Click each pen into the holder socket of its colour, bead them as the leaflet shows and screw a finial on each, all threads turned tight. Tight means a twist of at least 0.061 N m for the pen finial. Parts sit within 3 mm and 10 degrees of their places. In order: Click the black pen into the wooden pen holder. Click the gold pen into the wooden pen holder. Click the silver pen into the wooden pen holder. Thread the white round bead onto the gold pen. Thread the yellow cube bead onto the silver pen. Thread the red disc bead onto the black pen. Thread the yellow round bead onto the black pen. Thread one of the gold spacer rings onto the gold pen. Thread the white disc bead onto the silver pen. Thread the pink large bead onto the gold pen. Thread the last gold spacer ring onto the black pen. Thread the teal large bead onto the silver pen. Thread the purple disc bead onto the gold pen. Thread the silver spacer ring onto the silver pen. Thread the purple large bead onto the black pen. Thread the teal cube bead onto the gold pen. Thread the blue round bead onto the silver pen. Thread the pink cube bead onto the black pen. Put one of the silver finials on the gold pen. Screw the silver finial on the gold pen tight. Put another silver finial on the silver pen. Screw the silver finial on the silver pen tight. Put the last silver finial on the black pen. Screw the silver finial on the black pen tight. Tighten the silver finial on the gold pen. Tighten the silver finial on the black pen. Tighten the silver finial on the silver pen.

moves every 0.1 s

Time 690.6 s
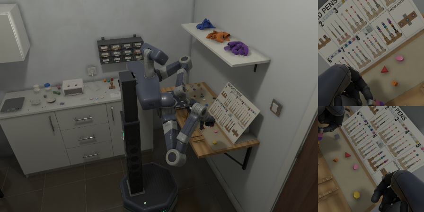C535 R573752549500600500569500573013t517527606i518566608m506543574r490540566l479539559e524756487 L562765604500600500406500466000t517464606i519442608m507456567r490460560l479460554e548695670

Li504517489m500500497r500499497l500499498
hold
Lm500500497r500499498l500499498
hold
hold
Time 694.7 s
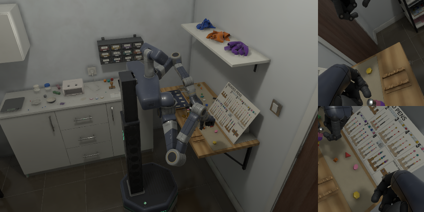C535 R573752549500600500569500573013t517527606i518566608m506543574r490540566l479539559e524756487 L563765604501600500447501585008t519469606i518436607m507457571r490460563l478460555e532701702

L499500501500492500500t498501501r500500502
L498500502501478501500e506501494
L497500502501469501500l501500501e513517491
L498500501500463500500m500500501l501500501e519517482
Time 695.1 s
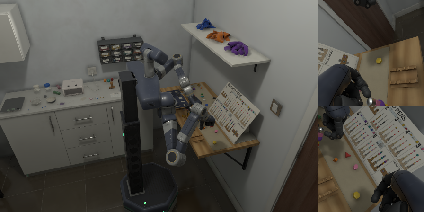C535 R573752549500600500569500573013t517527606i518566608m506543574r490540566l479539559e524756487 L563765605499600501421499562008t517470607i518436607m507457571r490460564l478460557e534703700

L498500500500458499500m500500502r500500501l500500502
L497499500500455499500e525489459
L497499500500452499500m500500502r500500501l500500501
L497499500501457499500r500500501l501500501
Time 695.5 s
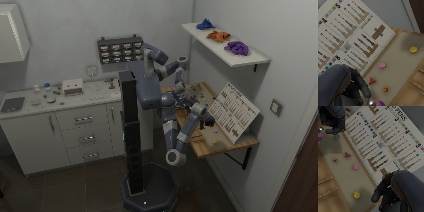C535 R573752549500600500569500573013t517527606i518566608m506543574r490540566l479539559e524756487 L563765604500600499400500498009t517470607i518436607m507457573r490460565l478460559e545702684

L497499500501477500500
L498500501501493500500
L498500502l500501500e500495496
Le500496499
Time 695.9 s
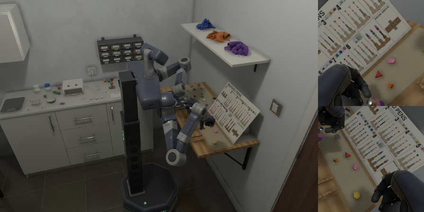C535 R573752549500600500569500573013t517527606i518566608m506543574r490540566l479539559e524756487 L562765605500600500401500485009t517470607i518436607m507457574r490460566l479461559e548701677

hold
Lt500495499i500504500
L499499500
Li500505501
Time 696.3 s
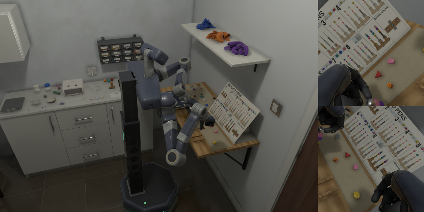C535 R573752549500600500569500573013t517527606i518566608m506543574r490540566l479539559e524756487 L562765604500600501401500485003t517466606i518439608m507457574r490460566l479461559e548701676

Lt500498500i500505500
Lt500501500i500505500
Li500502498
Lt501494496i502507495m500500498r500500498l500499499
Lt502486492i503512491m500500497r500500497l501500497
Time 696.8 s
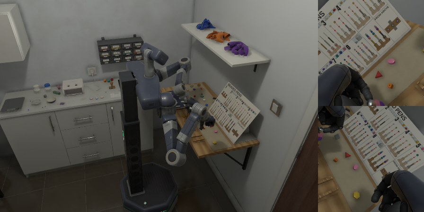C535 R573752549500600500569500573013t517527606i518566608m506543574r490540566l479539559e524756487 L562765604500600501401500485002t517466606i518442607m507457574r490460566l478461559e548701676

Lt502484491i503514491m500500497l501499497
Lt502484492i503516491m500500497r500500497
Lm500500497r500500497l501499498
Lt502484491m500500497l500500498
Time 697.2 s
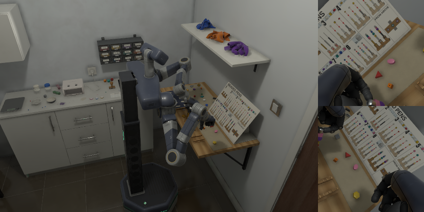C535 R573752549500600500569500573013t517527606i518566608m506543574r490540566l479539559e524756487 L562765604500600501401500485000t517465606i518443608m507457570r490460562l479460556e548701676

Lm500500497r500500497l500500498
hold
Lm500500497r500499497l500499498
hold
hold
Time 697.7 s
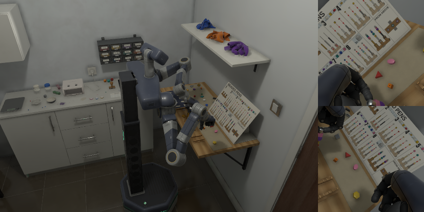C535 R573752549500600500569500573013t517527606i518566608m506543574r490540566l479539559e524756487 L562765604500600501401500485000t517465606i518443608m507457565r490459558l478459553e548700676

L499500501500512501500m500499498r500499498l500499498
L499500501500524501500
L499500501499528500500e486505531
L499500500499526500500m500499499r499498499
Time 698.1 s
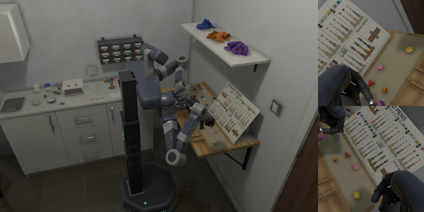C535 R573752549500600500569500573013t517527606i518566608m506543574r490540566l479539559e524756487 L563765605500600501402500519000t520465606i518443608m507456563r490459556l478458551e544702686

L499500500500516500500
L499500500500506500500
hold
hold
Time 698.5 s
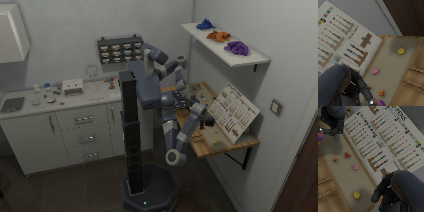C535 R573752549500600500569500573013t517527606i518566608m506543574r490540566l479539559e524756487 L563765605500600501404500528001t521465606i518443608m507455563r490457556l478458551e542703690

L499500499500515500500e492503514
L500500499500528500500
L500500500499521500500
hold
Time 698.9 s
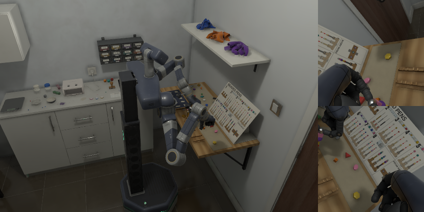C535 R573752549500600500569500573013t517527606i518566608m506543574r490540566l479539559e524756487 L563765605500600500415500552001t522465606i518443608m507455563r490457556l478458551e538705697

hold
hold
L498501500501516500500e493502509
L499501500501529500500t497484490i504517489
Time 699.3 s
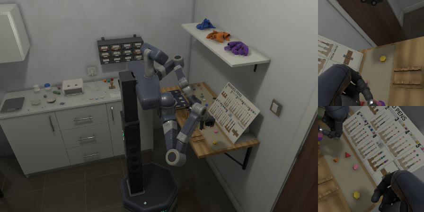C535 R573752549500600500569500573013t517527606i518566608m506543574r490540566l479539559e524756487 L563765604500600501424499565001t522465606i518443608m507455563r490457556l478458551e536706699

L499500500500521500500
L499500500
hold
hold
Lt498492496i502509495
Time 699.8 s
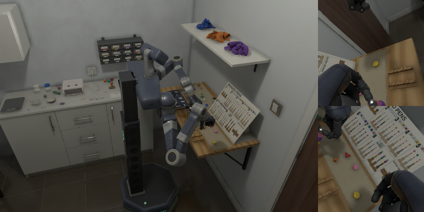C535 R573752549500600500569500573013t517527606i518566608m506543574r490540566l479539559e524756487 L563765604500600501432499574001t522465606i518443608m507455563r490457556l478458551e534708701

Lt500499500i500501500
Lt500502500i500499500
Lt500503501i499497500
Lt500504501i500496500
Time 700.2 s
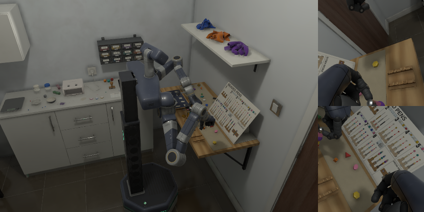C535 R573752549500600500569500573013t517527606i518566608m506543574r490540566l479539559e524756487 L563765604500600501433499574004t522467607i518441608m507455563r490457556l478458551e535708701

Lt499505500i499494499m500501503r500501502l500501501
Lt497503499m500501507r501503503l501503503
Lm500502507r500502506l501502505
Lt497500500m499501507r500501504
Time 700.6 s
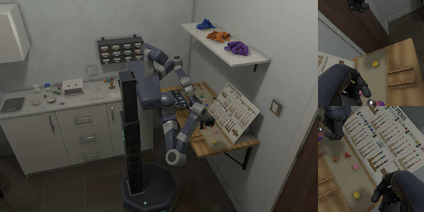C535 R573752549500600500569500573013t517527606i518566608m506543574r490540566l479539559e524756487 L563765604500600501433499574009t519470606i518435608m507457569r490460560l479461555e535708701

Lm499500505r500500503l500500502
Lr500500502l500500502
Li500501500r500500502
Li500501500m500500501r500500502
Lr500500502l501500502
Lr500500502
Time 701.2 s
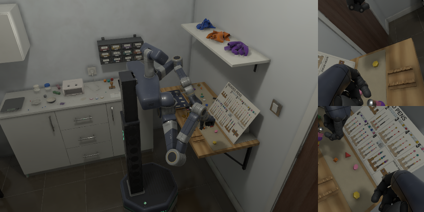C535 R573752549500600500569500573013t517527606i518566608m506543574r490540566l479539559e524756487 L563765604500600501433499574009t518470606i518435608m506457574r490460564l478461557e535708701

L498500501500492500500t500499500i500501500r500500502
L498500501500477500500l500500501e508488488
L498500501500475500500l500500501
L498499500500487499500
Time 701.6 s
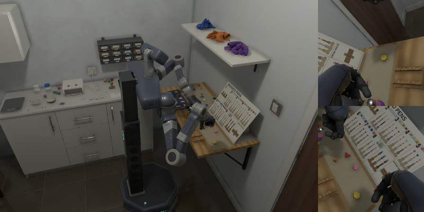C535 R573752549500600500569500573013t517527606i518566608m506543574r490540566l479539559e524756487 L563765604500600501417499555008t518470606i518436608m506457574r490460566l479461559e537704697

hold
hold
hold
hold
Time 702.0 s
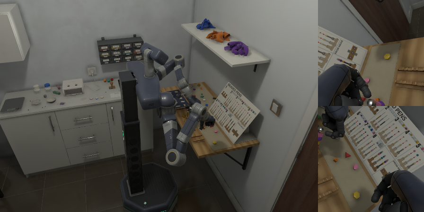C535 R573752549500600500569500573013t517527606i518566608m506543574r490540566l479539559e524756487 L563765604500600501415500553008t518470606i518436608m506457574r490460566l479461560e538704697

L499500501
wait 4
L498499501t500497500i501504500
Lt500496500i501505500
L499499501i501505500
Lt499497500i500505500
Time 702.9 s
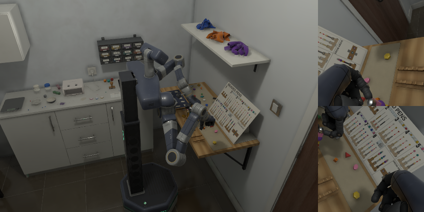C535 R573752549500600500569500573013t517527606i518566608m506543574r490540566l479539559e524756487 L563765605500600501415500553003t518466606i519440608m506457574r490460566l479461560e537704697

Li500505500
Lt500502499i500501499
Lt501500498i501503497m500500499r500500499l500500499
Lt501497497i501504496m500500497r500500497l501500497
hold
Lt500496499i501505499m500500497r500500497
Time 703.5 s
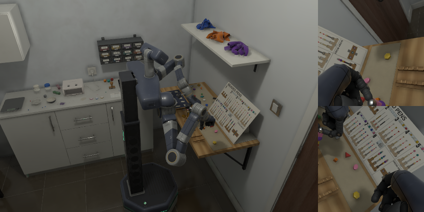C535 R573752549500600500569500573013t517527606i518566608m506543574r490540566l479539559e524756487 L563765605500600501415499553001t518466605i519443607m506457571r490460563l479461557e537704697

Li501505499m500500497r500500497l501500497
Lt500496499m500500497
Li500506497m500500497r500500497
Lm500500497r500500497l500500498
hold
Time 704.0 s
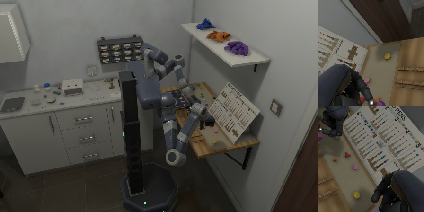C535 R573752549500600500569500573013t517527606i518566608m506543574r490540566l479539559e524756487 L563765605500600501415500553001t518466606i518443608m506457567r490460559l479461554e537704697

Lm500500497r500499497l500499498
hold
hold
Lm500499499r499499499l500499499
hold
hold
Lm500499499r500498499l500499499
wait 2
Lt501497498i501502498m500501502r500501501l500501501
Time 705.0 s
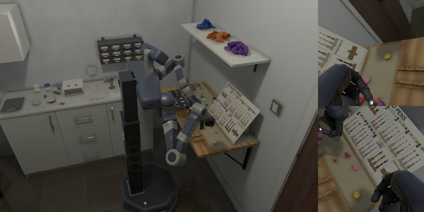C535 R573752549500600500569500573013t517527606i518566608m506543574r490540566l479539559e524756487 L563765605500600501415500553002t518466606i518443608m506455563r490457556l478458550e537704697

Lt500502500i500496500m500501503r500502502l500501502
Li500495500m500501503r500502503l501501503
Lt501502500m500500503r500501503
Lt501501500i499498500l501500502
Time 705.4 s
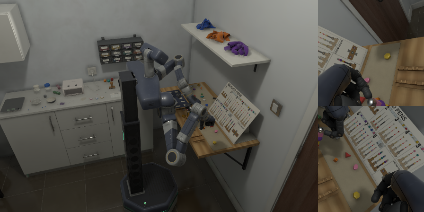C535 R573752549500600500569500573013t517527606i518566608m506543574r490540566l479539559e524756487 L563765605500600501415499553005t518468606i518438608m506456566r490459559l479459553e537704697

Lm500500502r500500502
Li500501500m500500502l500500501
Lt501498499i501504499l500500501
Lt500494498i501508498r500500501
Lt500491498i501510498m500500501
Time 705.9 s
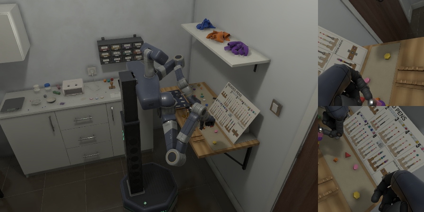C535 R573752549500600500569500573013t517527606i518566608m506543574r490540566l479539559e524756487 L563765605500600501415500553001t519465605i518442607m506456569r490459561l478459555e537704697

Lt498493499i501508498r500500501l501500501
hold
Lt499494497
Lt499494497i502508496
Lt498494497
Lt498493497m500500501
Li502508496r500500501
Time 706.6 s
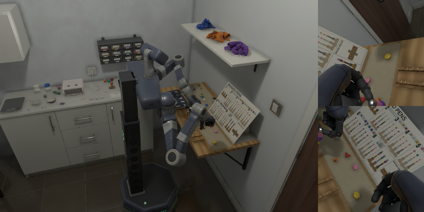C535 R573752549500600500569500573013t517527606i518566608m506543574r490540566l479539559e524756487 L563764605500600501415500553000t517465606i519443608m506456569r490459562l479459556e537704697

Lt498493497
hold
Lt498501500i501500500
Lt498502500i502497500
